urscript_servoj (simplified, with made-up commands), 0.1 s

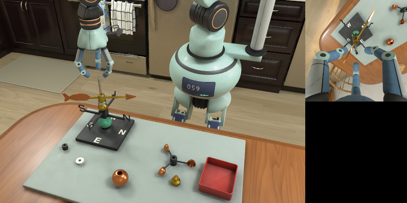R joints 36 19 97 6 57 -59, 399 -286 284, 1 -1 -100, 94 35 1, 48, tips 0 -32 147, 28 16 146, -28 16 146. Torso joints 275. Base. Camera 1069 143 720, -76 -27 -59, -33 94 -1
servoj([0.6248, 0.3383, 1.6907, 0.1006, 0.9886, -1.0285])
rq_move(168)
set_thumb([0.000, -0.032, 0.147])
set_index([0.028, 0.016, 0.146])
set_middle([-0.028, 0.016, 0.146])
set_torso([0.275])
set_base([0.000, 0.000, 0.0000])

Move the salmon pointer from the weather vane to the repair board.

servoj([0.6240, 0.3382, 1.6999, 0.1023, 0.9848, -1.0321])
set_thumb([0.000, -0.033, 0.146])
set_middle([-0.029, 0.016, 0.146])
